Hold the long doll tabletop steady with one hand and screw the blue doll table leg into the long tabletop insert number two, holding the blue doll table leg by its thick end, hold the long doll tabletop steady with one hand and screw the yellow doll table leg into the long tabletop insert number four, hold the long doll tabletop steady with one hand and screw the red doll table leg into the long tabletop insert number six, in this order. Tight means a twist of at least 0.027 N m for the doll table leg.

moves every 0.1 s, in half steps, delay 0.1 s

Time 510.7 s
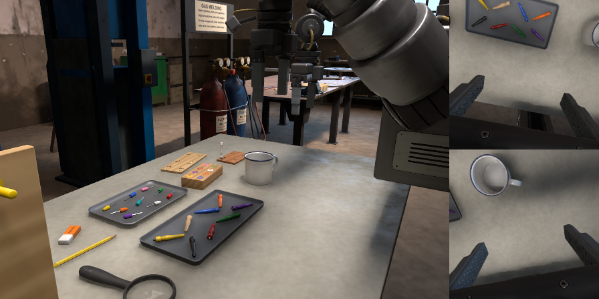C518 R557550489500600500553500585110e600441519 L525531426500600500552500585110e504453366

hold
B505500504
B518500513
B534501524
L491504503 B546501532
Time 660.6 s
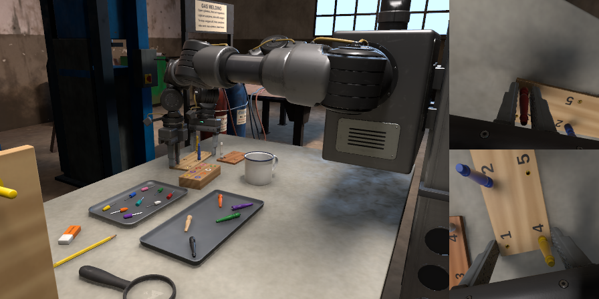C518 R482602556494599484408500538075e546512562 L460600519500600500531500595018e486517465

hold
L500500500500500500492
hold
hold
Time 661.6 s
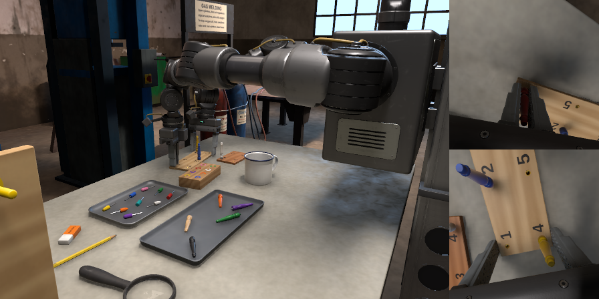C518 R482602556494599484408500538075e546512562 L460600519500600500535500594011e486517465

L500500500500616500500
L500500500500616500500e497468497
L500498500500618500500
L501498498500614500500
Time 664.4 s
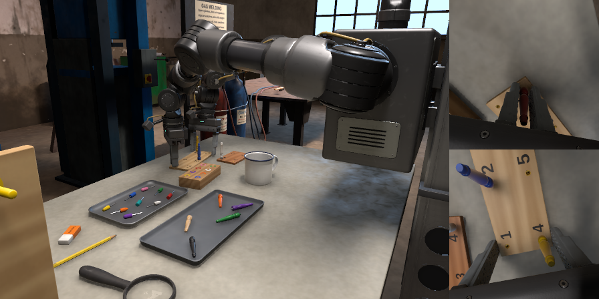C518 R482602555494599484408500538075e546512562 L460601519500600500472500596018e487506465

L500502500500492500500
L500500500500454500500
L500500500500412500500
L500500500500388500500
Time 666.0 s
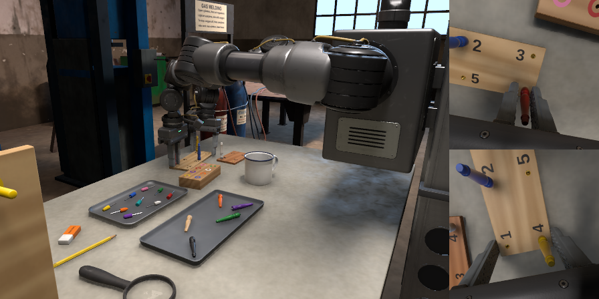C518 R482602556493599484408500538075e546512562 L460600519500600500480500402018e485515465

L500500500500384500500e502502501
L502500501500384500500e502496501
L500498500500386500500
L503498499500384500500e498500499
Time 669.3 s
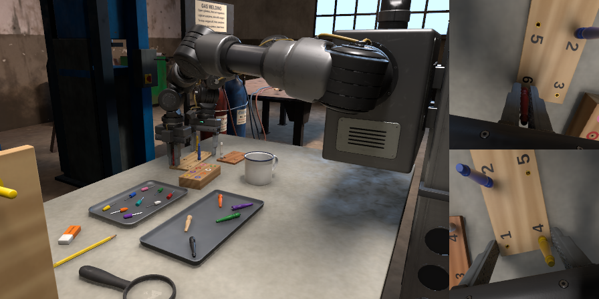C518 R482602556494599484408500538075e546512562 L460600519500600500586500450011e486509465

L500500500502616501500e499500497
L500500500500616500500e498498499
L500500500500614500500e500498500
L500500500500616500500e500500500
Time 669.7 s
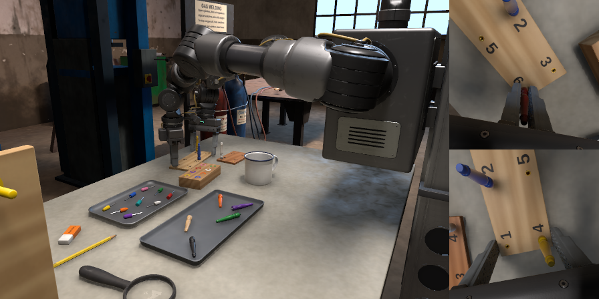C518 R482602555493599484408500538075e546512562 L460601519500600500521500402011e486509465

L500500500502614501500e499502497
L500500500502616501500e499498497
L500500500500616500500e498498499
L500500500500614500500e503502503
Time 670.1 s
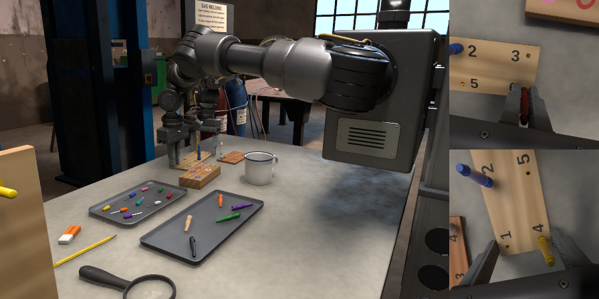C518 R482602556493599484408500538075e546512562 L460601518500600500435500424011e486509465

L499500502500616500500e501502503
L500500500502616501500e499500497
L500500500502618501500e499500497
L500500500500616500500e498500499
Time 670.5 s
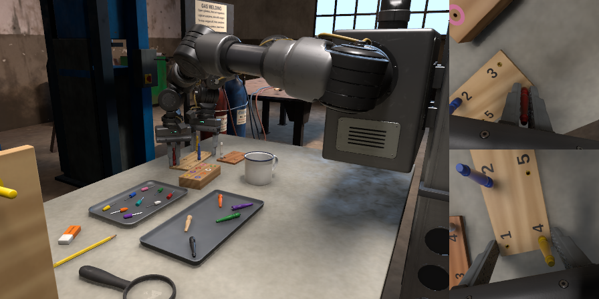C518 R482602556493599484408500538075e546512562 L460601519500600500400500497011e486509465

L500500500500614500500e498502499
L502500501500614500500e500500500
L502500501500616500500
L501500503500616500500
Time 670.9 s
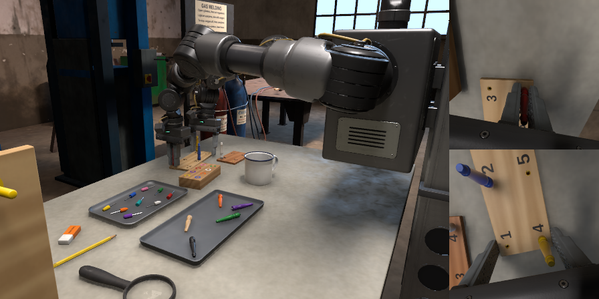C518 R482602556493599484408500538075e546512562 L460601519500600500422500562011e486509465

L500500500500610500507
L500500500500568500500
L500500500500528500500
hold
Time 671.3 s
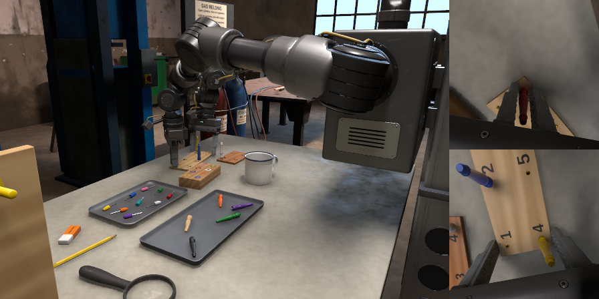C518 R482602555493599484408500538075e546512562 L460601519500600500473500596018e487505466

L500498500500492500500
L500498500500456500500
L500500500500414500500
L500500500502392501500e491532495
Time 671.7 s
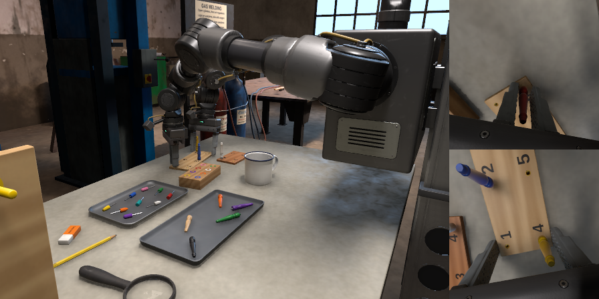C518 R482602556493599484408500538075e546512562 L460600519500600500455500589018e487506466

L501500498500388500500
L501500498500388500500
L501500498500386500500
L500500500500388500500
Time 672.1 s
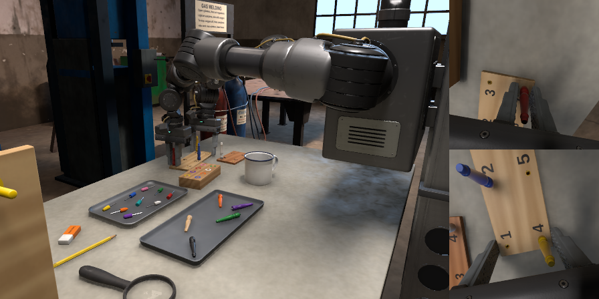C518 R482602556494599484408500538075e546512562 L460601519500600500405500530018e486512465

L500500500500390500500e499516502
L502500501500388500500e497506501
L501498498500390500500
L500498500500388500500e497500501
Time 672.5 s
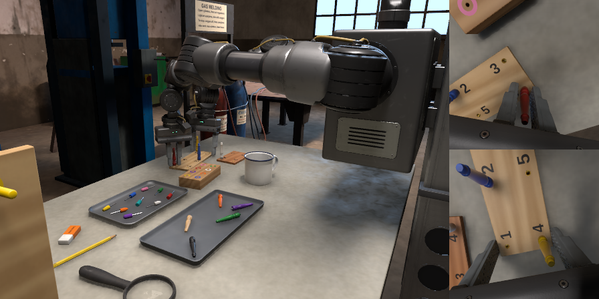C518 R482602556494599484408500538075e546512562 L460600519500600500412500453018e485515465

L500502500500388500500e499498502
L500500500500388500500e500496500
L502500501500388500500e499500502
L500498500500388500500e499498502
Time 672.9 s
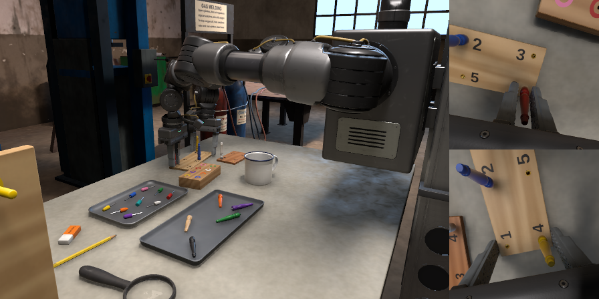C518 R482602556494599484408500538075e546512562 L460601519500600500472500404018e485515465

L500500500500388500500e501500503
L500498500500390500500e499498502
L503500499501386498500e497500497
L501500498501386498500e497498497
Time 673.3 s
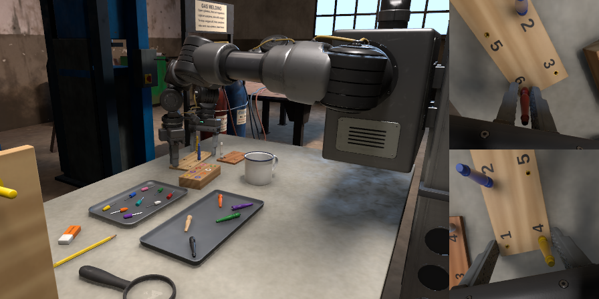C518 R482602556494599484408500538075e546512562 L460600519500600500548500412018e486515465

L501500498500386500500
L500498500500388500500e500500500
L500500500500390500500e502496501
L500498500500388500500
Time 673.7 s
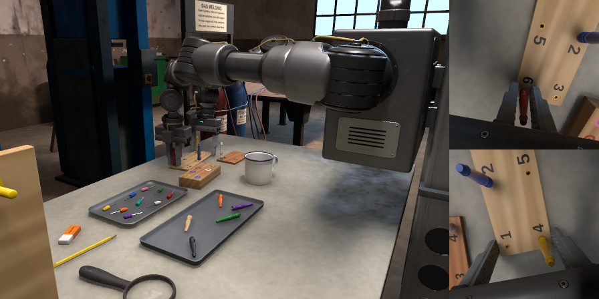C518 R482602556494599484408500538075e546512562 L460600519500600500599500484018e485515465

L502500501501388498500e500502500
L500498500501388498500e498494499
L501500498500388500500e501496498
L503500499500390500500
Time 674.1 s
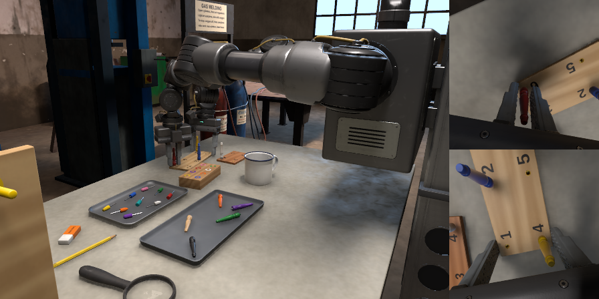C518 R482602556494599484408500538075e546512562 L460600519500600500581500559018e485515465

L500500500500396500500e501512503
L498502499500430500500
hold
L500498500500496500500
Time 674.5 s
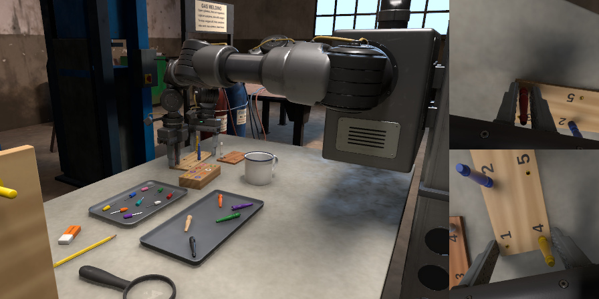C518 R482602556494599484408500538075e546512562 L460601519499600500543500590018e485516465

L502498501501500498491
hold
L500500500500500500500
hold
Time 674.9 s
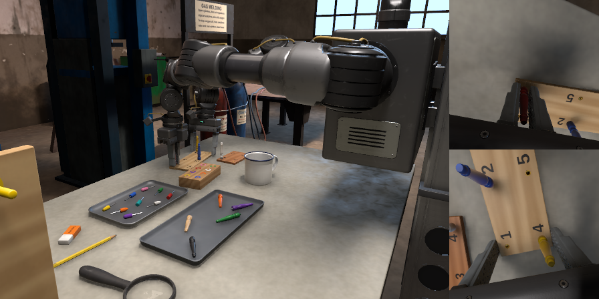C518 R482602556494599484408500538075e546512562 L460600519500600500542500591011e486517465

hold
hold
L500500500500544500500
L500500500500590500500
L500500500500612500500
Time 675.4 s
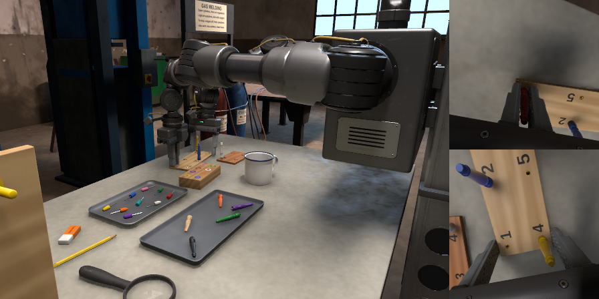C518 R482602556493599484408500538075e546512562 L460600519500600500559500581011e486515465

L502500501500612500500
L502500501500612500500e499468497
L502500501500614500500
L501500498500612500500e499482497
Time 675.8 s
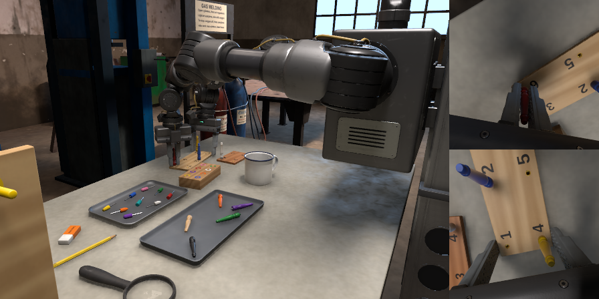C518 R482602556493599484408500538075e546512562 L460600519500600500599500514011e486510465

L500500500502610501500e499498497
L498500499502612501500e499498497
L500500500499612502500e498500499
L500500500499612502500e498502499
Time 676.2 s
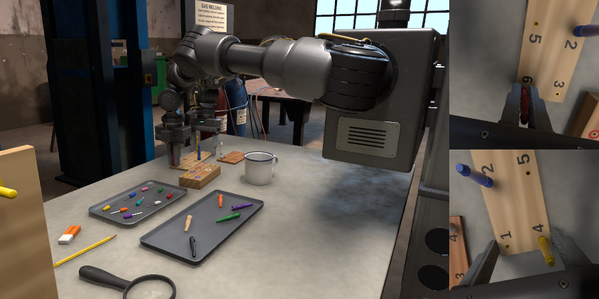C518 R482602556494599484408500538075e546512562 L460600519500600500585500447011e486509465

L499500502500610500500e498500499
L500500500500610500500e500502500
L500500500500614500500
L500500500500614500500e498500499
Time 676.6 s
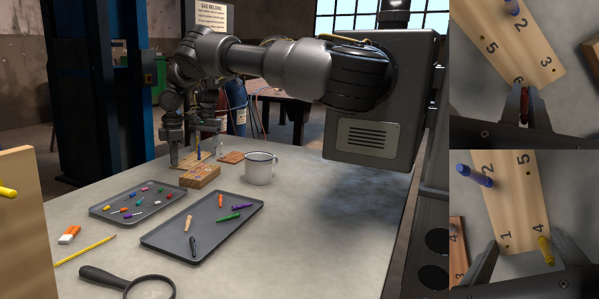C518 R482602556494599484408500538075e546512562 L460600519500600500522500403011e486509465

L500500500500612500500e498504499
L502500501500612500500e498504499
L500500500500610500500e500498500
L500500500502610501500e501498498
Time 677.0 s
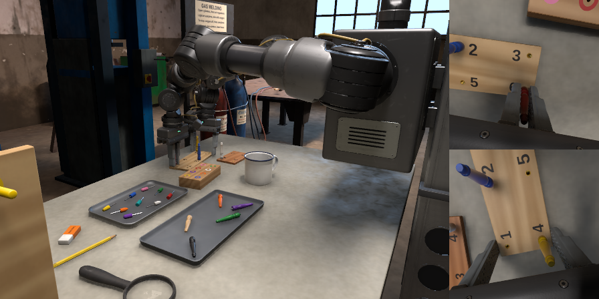C518 R482602556494599484408500538075e546512562 L460600519500600500437500422011e486509465

L500500500502612501500e501500498
L500500500500612500500e498502499
L500500500500612500500e498502499
L500500500500612500500e500496500
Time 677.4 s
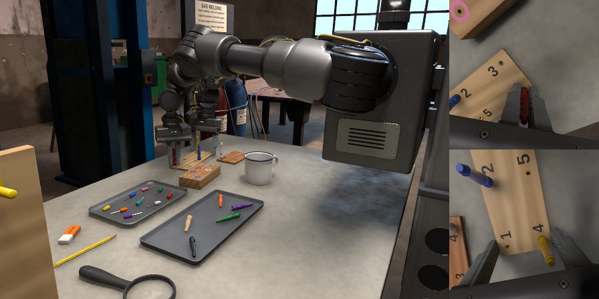C518 R482602556494599484408500538075e546512562 L460600519500600500402500480011e486509465

L500500500500614500500e500498500
L502500501500612500500e498504499
L502500501500612500500
L500500500500612500500e502490501
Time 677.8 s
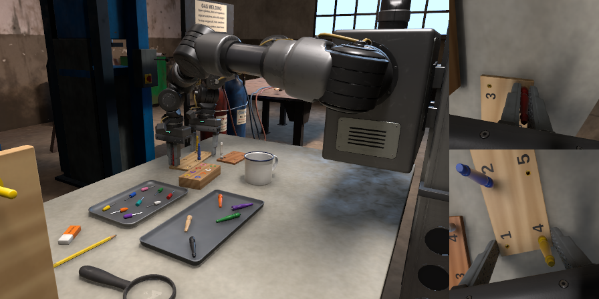C518 R482602556494599484408500538075e546512562 L460601519500600500423500564011e486509465

L500500500500606500507
L500500500500568500500
hold
hold
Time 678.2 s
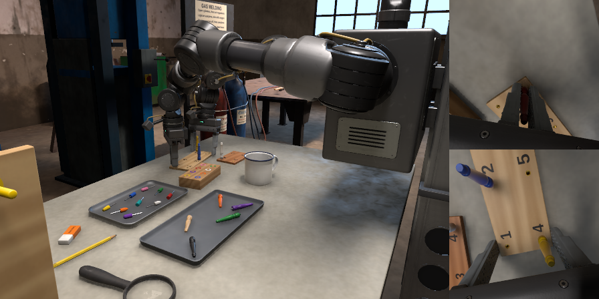C518 R482602555494599484408500538075e546512562 L460601519500600500473500596018e487507465

L500500500500492500500
L500500500500454500500
L502500501500410500500
L500498500500386500500
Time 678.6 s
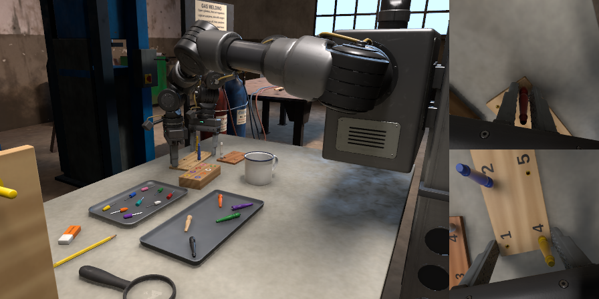C518 R482602556494599484408500538075e546512562 L460601519500600500462500593018e487507465

L501500498500384500500
L501500498500384500500
L501500498500382500500
L500498500500382500500
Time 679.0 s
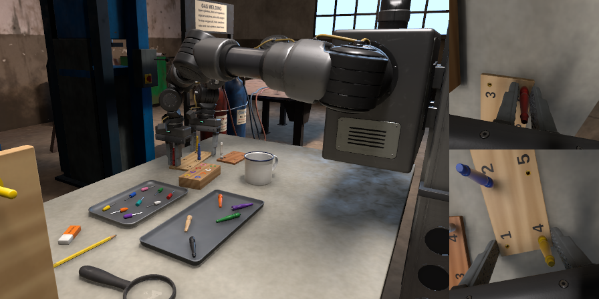C518 R482602556494599484408500538075e546512562 L460601519500600500403500526018e486514465

L500500500500382500500e499510502
L500500500500384500500e500498500
L502500501500384500500
L502500501500384500500e500498500
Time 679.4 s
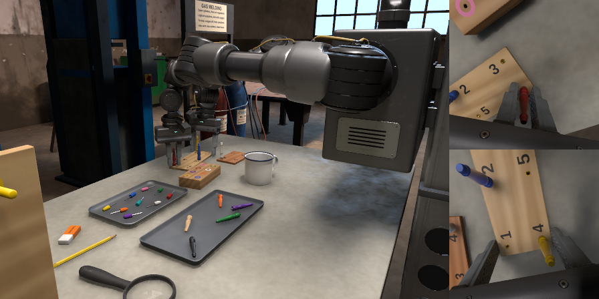C518 R482602556493599484408500538075e546512562 L460601519500600500411500455018e486515465

L500500500500382500500
L500498500500382500500e500498500
L501500498500384500500e501494498
L501498498500382500500
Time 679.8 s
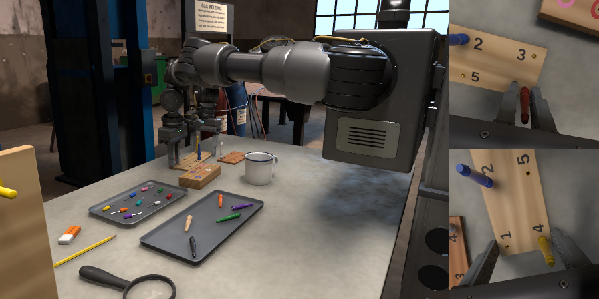C518 R482602556494599484408500538075e546512562 L460601519500600500473500404018e486516465

L500500500500382500500e499502502
L500500500500382500500e499500502
L500500500500384500500e502498501
L503498499501380498500e497498497
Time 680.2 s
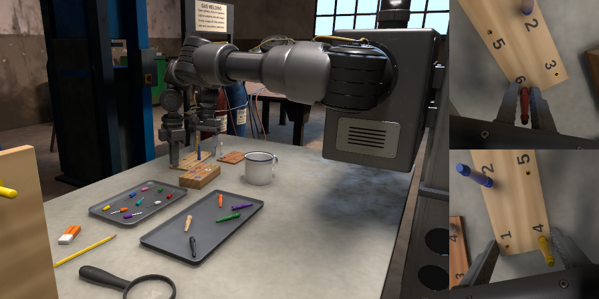C518 R482602556494599484408500538075e546512562 L460601519500600500553500415018e486515465

L500498500501382498500e500498500
L500500500500384500500e502496501
L500500500500384500500e503496499
L501500498500384500500
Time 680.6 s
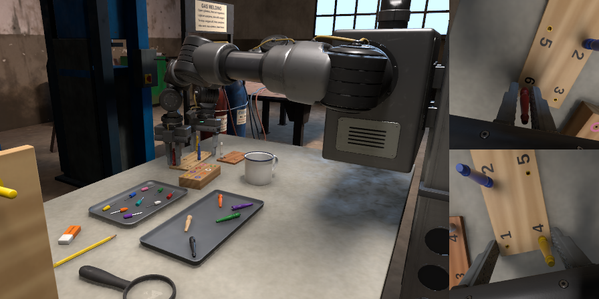C518 R482602556494599484408500538075e546512562 L460600519500600500599500484018e485515465

L500498500500382500500e499504502
L501500498500382500500e500498500
L500500500500390500500e499496502
L502500501501430498500
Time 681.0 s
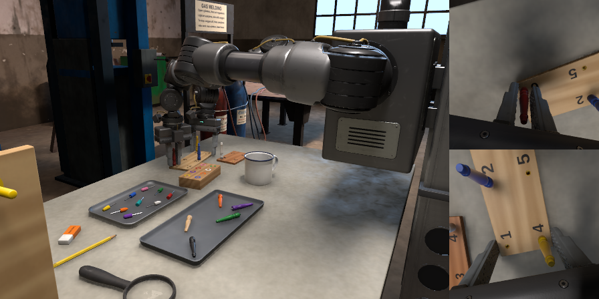C518 R482602556494599484408500538075e546512562 L460600519499600500578500562018e485515465

L502500501501472498500
hold
L500500500500500500491
hold
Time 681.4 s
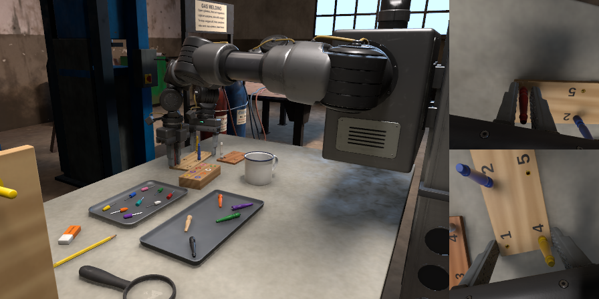C518 R482602556494599484408500538075e546512562 L460600519500600500555500583018e485515465

hold
hold
hold
hold
L500500500500546500500
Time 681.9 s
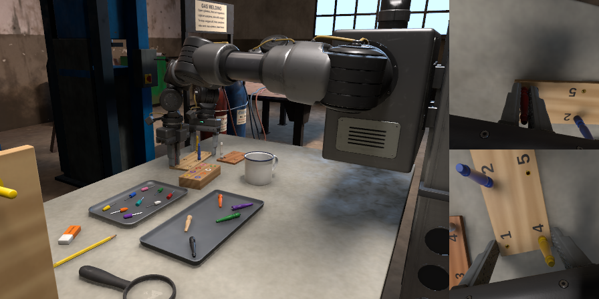C518 R482602556494599484408500538075e546512562 L460600519500600500555500583011e486515465

L500498500500592500500
L500498500500616500500
L500500500500618500500
L503500499500618500500
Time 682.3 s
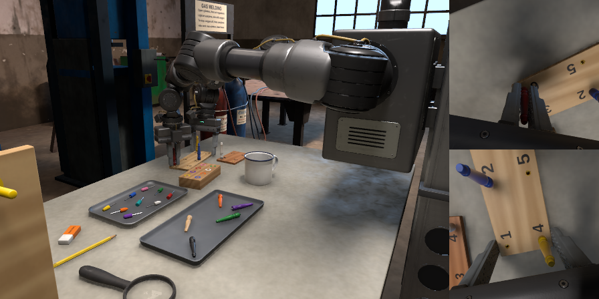C518 R482602556494599484408500538075e546512562 L460601519500600500597500525011e486512465

L500498500502616501500
L500500500502616501500e501492498
L500500500499618502500e498502499
L500500500500618500500e496506499
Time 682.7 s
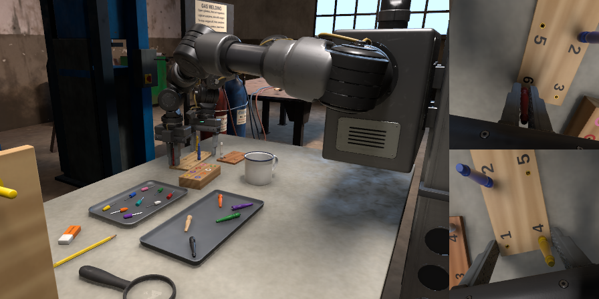C518 R482602556494599484408500538075e546512562 L460601519500600500589500454011e486509465

L500500500500616500500
L500500500500616500500e500496500
L500500500502616501500e497502497
L500500500500618500500e498506499
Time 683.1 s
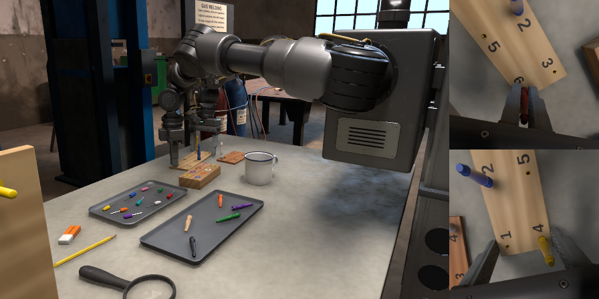C518 R482602556494599484408500538075e546512562 L460601519500600500516500401011e486509465

L500500500500618500500e498500499
L500500500500618500500e498502499
L500500500502618501500e501496498
L500500500502616501500e499498497
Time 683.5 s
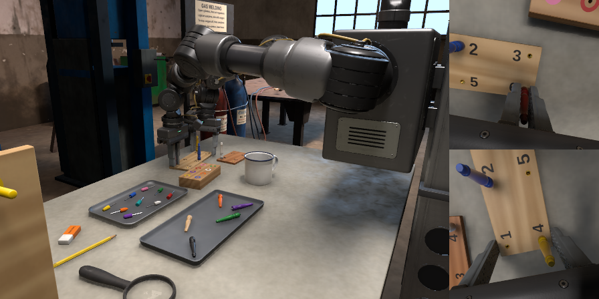C518 R482602556494599484408500538075e546512562 L460601519500600500446500416011e486509465

L500500500500618500500e498502499
L500500500500618500500e498502499
L502500501500616500500e498502499
L502500501500618500500e498500499
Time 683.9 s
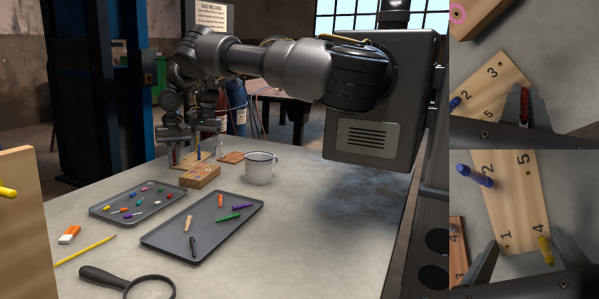C518 R482602556494599484408500538075e546512562 L460601518500600500401500484011e486509465

L500500500500616500500e500498500
L500500500500616500500e500500500
L499500502500618500500
L499500502500616500500
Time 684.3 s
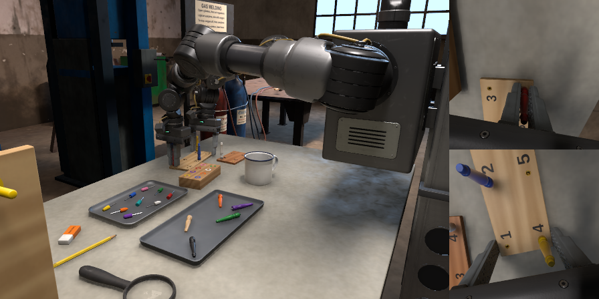C518 R482602556494599484408500538075e546512562 L460601519500600500428500570011e486509465

L502500501500612500507
L502498501500570500500e499492497
L502498501500528500500
L500500500
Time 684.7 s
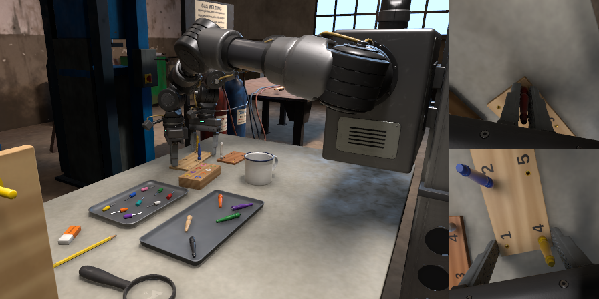C518 R482602555493599484408500538075e546512562 L460600519500600500474500596018e487506465

L501500498500492500500
L500500500500452500500
L500500500500410500500
L500500500500388500500
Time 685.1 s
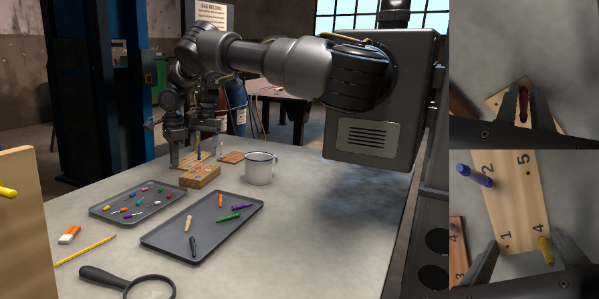C518 R482602555493599484408500538075e546512562 L460601519500600500454500589018e487507465

L501500498500382500500
L501500498500382500500
L500500500500382500500
L500500500500382500500
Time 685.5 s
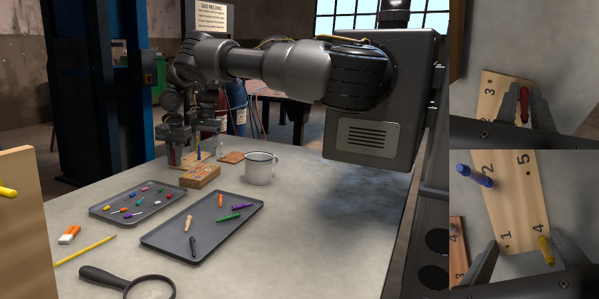C518 R482602556494599484408500538075e546512562 L460601519500600500403500526018e486512465

L500500500500382500500e499510502
L500498500500384500500e498500499
L500498500500384500500e500498500
L503500499500384500500e501500498
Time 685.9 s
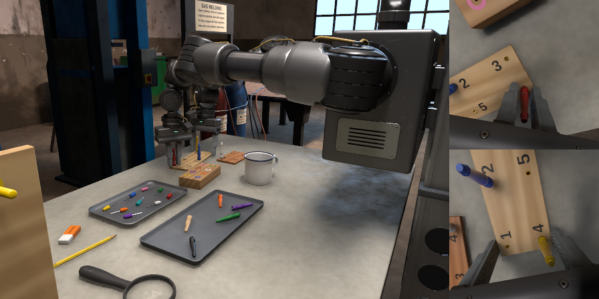C518 R482602556493599484408500538075e546512562 L460601519500600500416500446018e486515465

L500498500500382500500e500498500
L500500500500382500500e500498500
L500500500500384500500
L500498500500382500500e500500500
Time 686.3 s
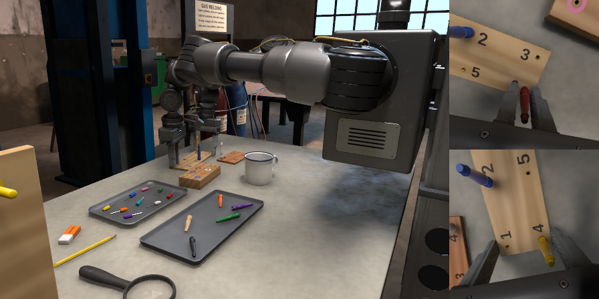C518 R482602555494599484408500538075e546512562 L460601519500600500484500401018e486515465

L501500498500382500500e496500499
L501500498500382500500e496498499
L503502499500384500500e498498499
L500500500500384500500e500498500
